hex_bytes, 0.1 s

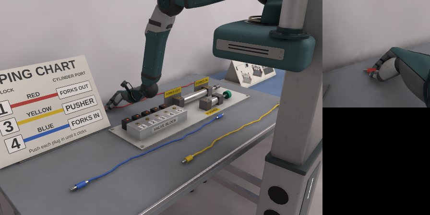R -238 541 1216, -76 62 -17, -22 0 98, 3, tips 17 34 124, 16 59 126, 6 44 64. Base. Camera 1403, 0 41 91, 100 -1 0

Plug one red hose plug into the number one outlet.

81E7F17D88067F47EBFFF8048397E48067BF7E0800800800800800800
